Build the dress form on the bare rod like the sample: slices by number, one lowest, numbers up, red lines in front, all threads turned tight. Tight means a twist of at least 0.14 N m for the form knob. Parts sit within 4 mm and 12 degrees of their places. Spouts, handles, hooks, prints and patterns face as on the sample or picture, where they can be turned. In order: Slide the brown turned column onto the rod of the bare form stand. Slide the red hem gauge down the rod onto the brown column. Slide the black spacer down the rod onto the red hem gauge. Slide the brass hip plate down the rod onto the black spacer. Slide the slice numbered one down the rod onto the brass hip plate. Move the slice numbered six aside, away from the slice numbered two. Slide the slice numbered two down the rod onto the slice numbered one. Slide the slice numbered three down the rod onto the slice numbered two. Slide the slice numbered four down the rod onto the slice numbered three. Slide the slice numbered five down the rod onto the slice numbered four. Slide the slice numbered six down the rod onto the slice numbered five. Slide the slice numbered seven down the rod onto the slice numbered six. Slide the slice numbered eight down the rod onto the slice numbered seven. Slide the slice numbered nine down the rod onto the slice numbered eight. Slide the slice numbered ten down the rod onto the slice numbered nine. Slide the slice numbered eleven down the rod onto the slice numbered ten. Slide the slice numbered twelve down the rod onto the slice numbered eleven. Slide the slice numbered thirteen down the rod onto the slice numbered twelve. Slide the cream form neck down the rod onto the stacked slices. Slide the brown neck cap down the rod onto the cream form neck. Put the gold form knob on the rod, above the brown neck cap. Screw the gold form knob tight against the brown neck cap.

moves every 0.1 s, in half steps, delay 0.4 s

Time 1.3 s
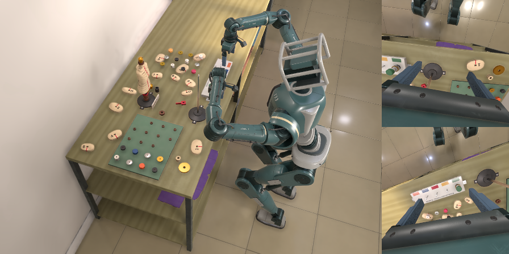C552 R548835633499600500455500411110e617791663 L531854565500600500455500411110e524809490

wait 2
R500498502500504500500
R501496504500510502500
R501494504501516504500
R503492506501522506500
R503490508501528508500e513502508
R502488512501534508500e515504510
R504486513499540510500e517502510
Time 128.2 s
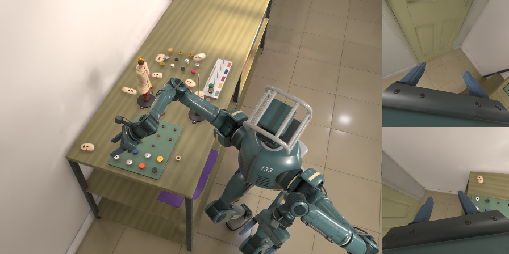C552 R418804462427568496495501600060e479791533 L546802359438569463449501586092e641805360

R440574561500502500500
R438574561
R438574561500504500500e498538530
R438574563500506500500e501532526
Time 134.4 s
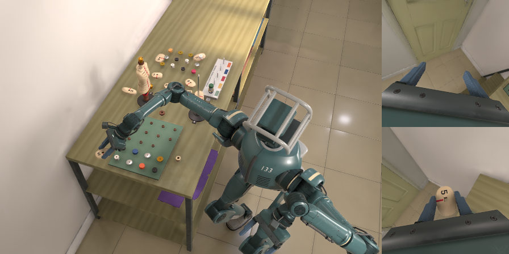C552 R398843481433567469458500591044e478822558 L546802359438569463449501586092e641805360

R569442436500478500500
R568440438500478500500
R568440438500478500500
R569440436500480500500
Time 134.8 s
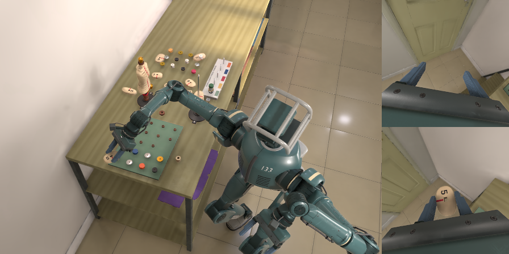C552 R412829467440568458443500582044e478816555 L546802359438569463449501586092e641804360

R571442436500482500500e499456464
R571442436500482500500e503454464
R570442438498484500500
R570442438498484500500
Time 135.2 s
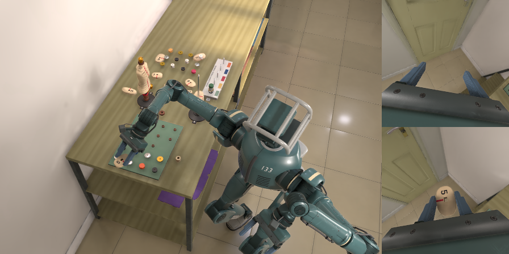C552 R427817454447568449430500572044e476810550 L546802359438569463449501586092e641805360

R570442438500486500500
R568442438500488500500
R566442440500492500500e517450446
R564444442500492500500e521450446
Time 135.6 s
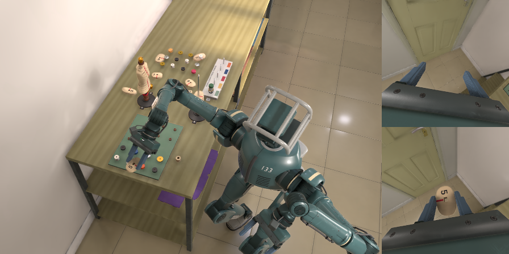C552 R442804441454568442422500563044e477801541 L546802359438569463449501586092e641805360

R557450447
R546458455498496500500
R526476473
R509490491
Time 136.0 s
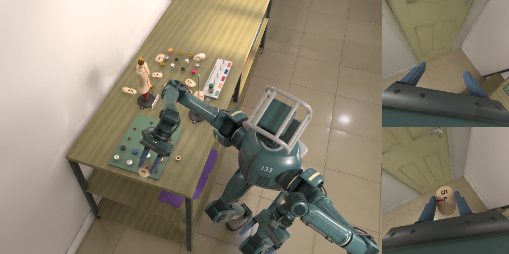C552 R457792428459568439417500556044e479791530 L546802359438569463449501586092e641805360

R500500500500500500500
hold
hold
hold
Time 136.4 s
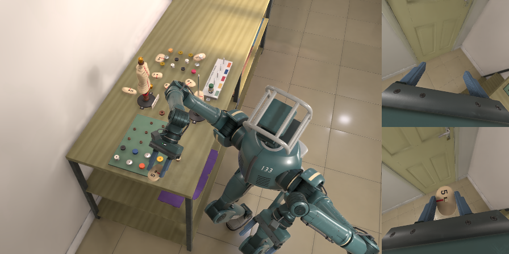C552 R466785420460568438416500554044e482784521 L546802359438569463449501586092e641805360

hold
R498500500
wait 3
B498498499
B491494497
B481488494
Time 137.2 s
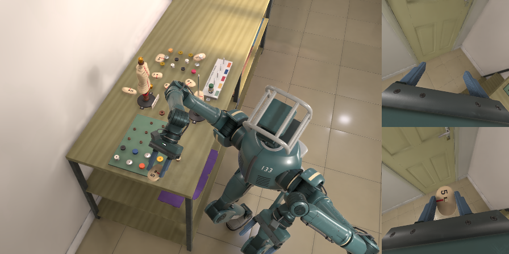C552 R465785420460568438416500554044e482784521 L546802359438569463449501586092e641805360

R501498506 B471481491
B462475488
B456471485
B451468483
B448466483
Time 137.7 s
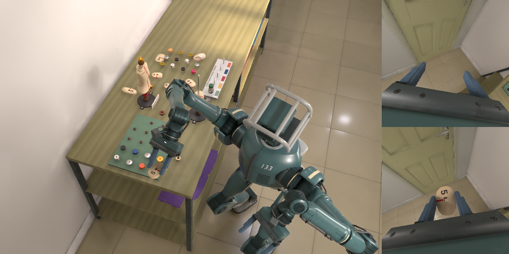C552 R466785425460568438416500555044e484784526 L546802363438569463450501586092e641805364

B447465483
B449466483
B452469484
B458473486
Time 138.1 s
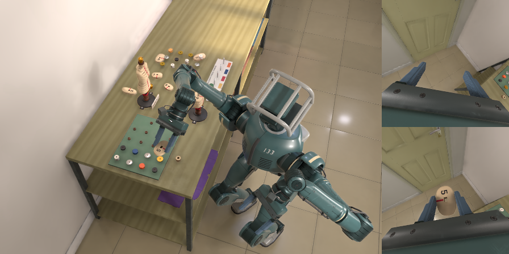C552 R470785451457568440419500558044e492784551 L547802386436569466453501589092e642805382

B464477488
B473482491
B483488494
B493495498
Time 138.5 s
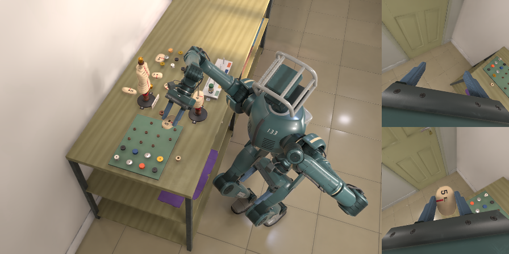C552 R476785483454567442422501562044e503784581 L550802414435569469458501591092e645805405

B496497499
B492493497
B484486494
B477480492
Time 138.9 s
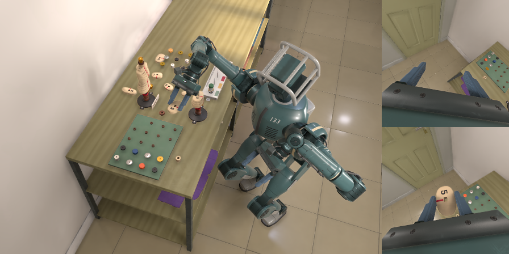C552 R481785501453567443423501564044e510784598 L553802429434569471460501592092e647805418

B471475490
B465471488
B462468486
B459465485
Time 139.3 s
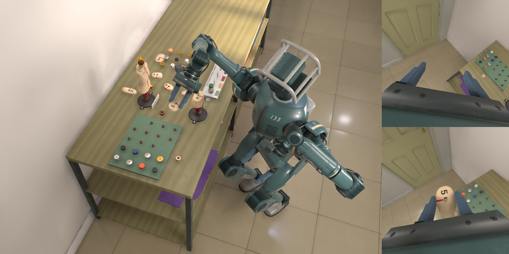C552 R481785505452568444424500565044e512784603 L553802434433569472461501592092e647805422

B458464485
B458464485
B460466486
B462468487
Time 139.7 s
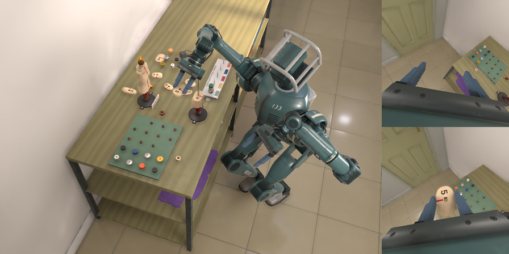C552 R486785528450568446426500568044e520784624 L555802454432569474465501594092e648805438

B466471488
B470474489
B476479491
B482485493
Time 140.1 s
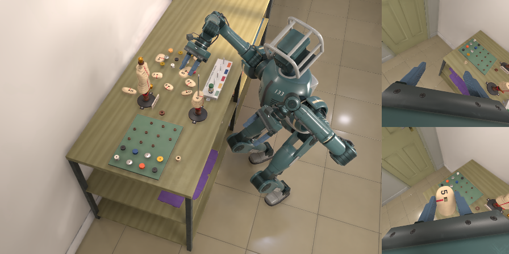C552 R492785556448568448429501571044e530784650 L557802479431569477469501595092e650805459

B490491496
hold
hold
hold
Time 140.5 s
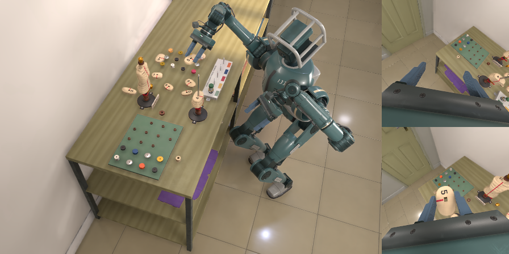C552 R497785577446567449432501573044e539784670 L560802497431569479472501596092e652805474

hold
hold
hold
R502504500500498500500
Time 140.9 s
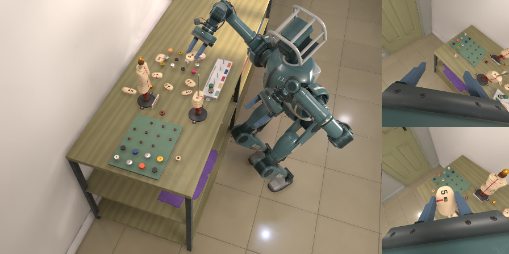C552 R498785580446568450432500574044e541784673 L561802501431569480472501596092e653805477

R509528505500484500500
R519554512500470500500
R522570519500464500500
R526574517500462500500
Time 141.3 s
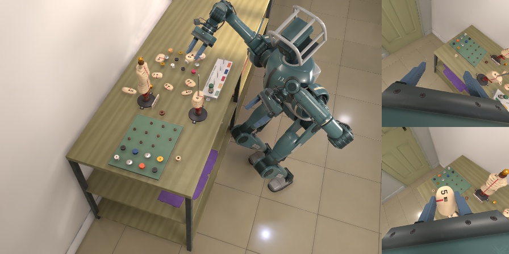C552 R498785580446568450432500574044e540784673 L561802501431569480473501596092e653805477

R526578515500462498500
R525576513500464498500
R519570508500470500500
R512558503500478500500
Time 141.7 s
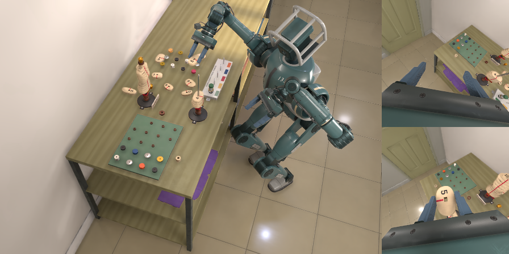C552 R502795583455567441420500561044e538792681 L561802501431569480473501596092e653805477

R506544501500488500500e500520514
R502532500e503510510
R500516500500498500500e501504504
hold
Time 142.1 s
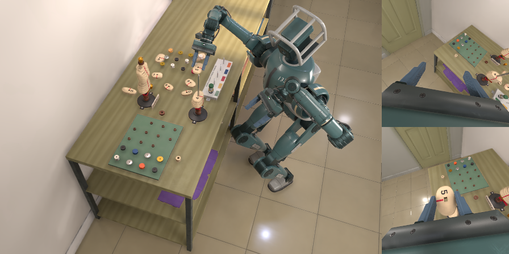C552 R507811585472567432408500538044e536804691 L561802501431569480473501596092e653805477

hold
hold
hold
hold
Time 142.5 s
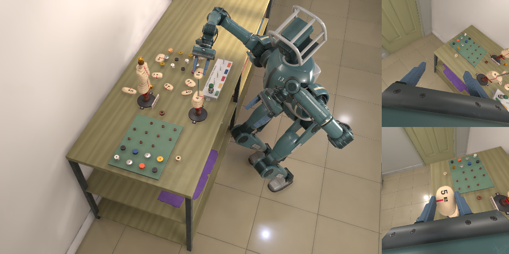C552 R507818586476567430406500533044e536807693 L561802501431569480473501596092e653805477

hold
R500498498
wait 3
R500506500
R500510502502502498500
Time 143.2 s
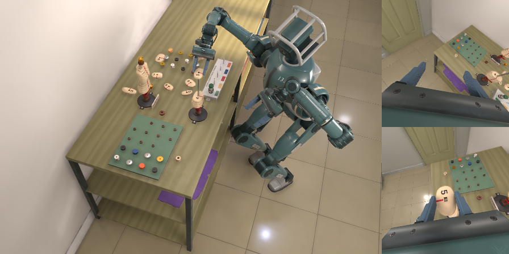C552 R507818585476567430406500533044e536807693 L561802501431569480473501596092e653805477

R500512502
R500512500500500500500
R500514500
R500512500
R500508500
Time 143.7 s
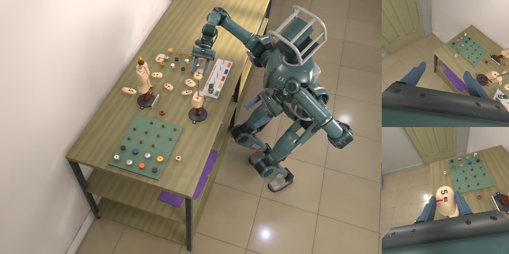C552 R507819586476568431406500534044e536807693 L561802501431569480473501596092e653805477

hold
hold
hold
R500504500
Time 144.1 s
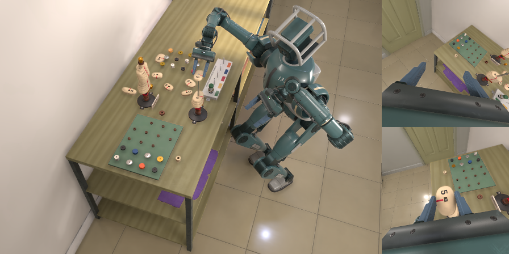C552 R507821585476568431406500533044e536808693 L561802501431569480473501596092e653805477

R500510500
R500530500
R500550500
R500572500
R500586500
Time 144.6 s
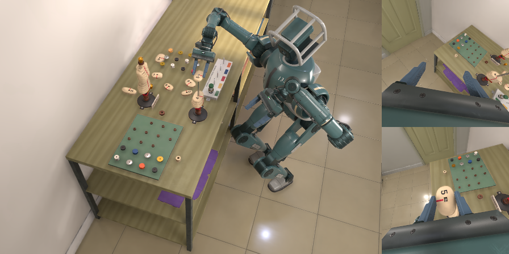C552 R507822585476568431406500533044e536809694 L561802501431569480473501596092e653805477

R500592500e500526512
R500586500
R500574500
R500560500
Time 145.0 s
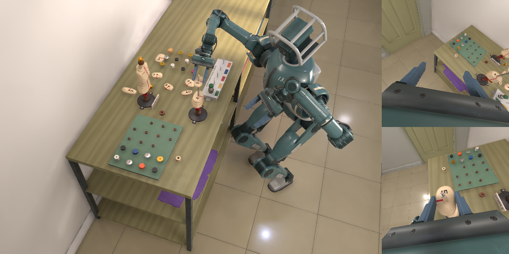C552 R507834586476568431406500533044e535813695 L561802501431569480473501596092e653805477

R500544500
R500528500
R500514500
hold
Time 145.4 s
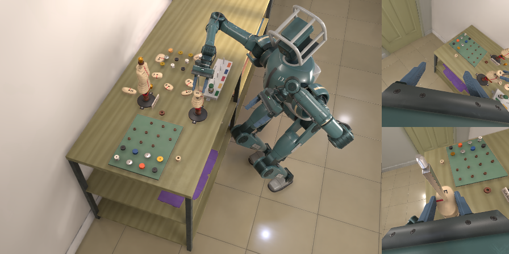C552 R507851585476568431406500533044e535818698 L561802501431569480473501596092e653804477

hold
R500500500500500500513
hold
hold
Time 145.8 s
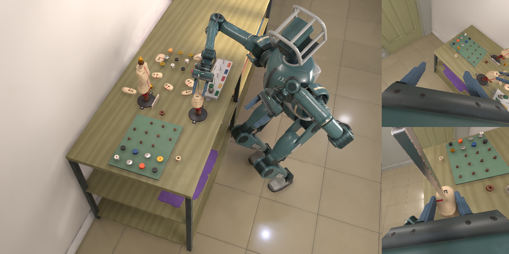C552 R507857585476568430406500533044e535821698 L561802501431569480473501596092e653804477

hold
hold
hold
R507482521
R515464544
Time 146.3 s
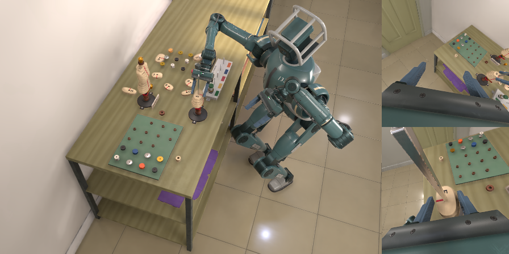C552 R507857585476568430406500533057e535821698 L561802501431569480473501596092e653804477

R521450559500504500500
R520450563500508500500
R507462555500520500500
R492480547502532500500
R476498543502538500500
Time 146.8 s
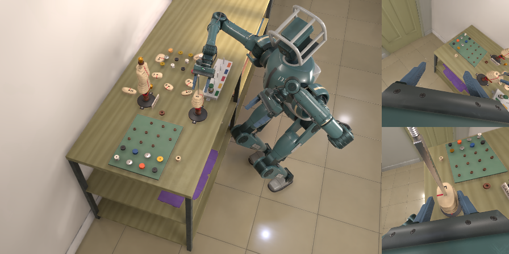C552 R509852592475568431406500534057e538821702 L561802501431569480473501596092e653804477

R466510542500538500500
R458520541500538500500
R457526539500538500500
R453530538500538500500
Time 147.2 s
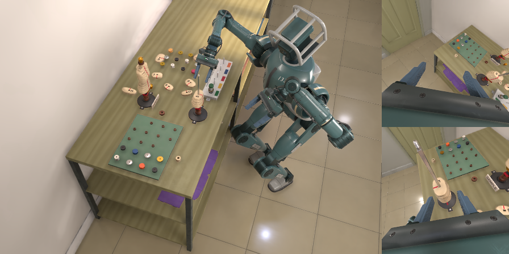C552 R509845603464568436413500549057e545823710 L561802501431569480473501596092e653804477

R451532538500538500500
R451534536500538500500e495500495
R451534534500538500500e491496493
R451534534500538500500e486496486
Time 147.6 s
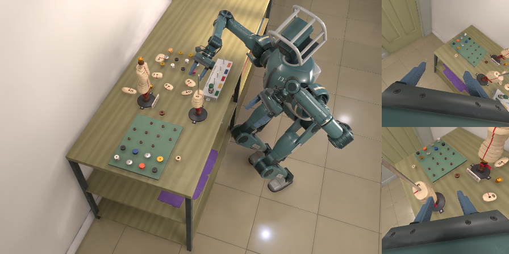C552 R501849612447568448430500572057e547825712 L561802501431569480473501596092e653804477

R455536535500538500500
R458538533500538500500
R458536531500538500500
R460534527500538500500
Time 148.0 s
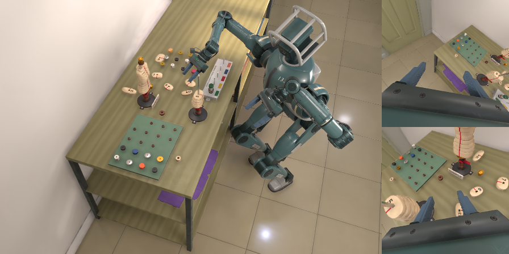C552 R490856619435568465453501588057e546825711 L561802501431569480473501596092e653805477

R464534528502538500500
R466532526502538500500
R469532524500538500500
R471530523500538500500e472496466
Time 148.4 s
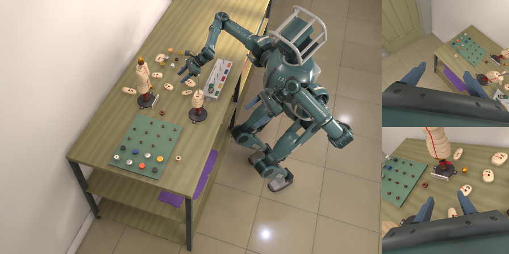C552 R480864626428568484479501598057e543825708 L561802501431569480473501596092e653805477

R475528521500538500500e471494460
R477526519500538502500e471496458
R479528520500538500500
R481528520500538500500
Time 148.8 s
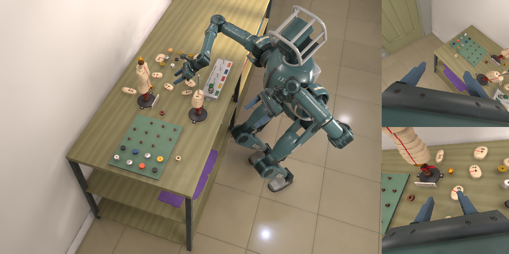C552 R473872631427568505507501600057e537825701 L561802501431569480472501596092e653805477

R484526516500536500500
R486524514500536500500
R488524515500536500500
R490526513500534500500
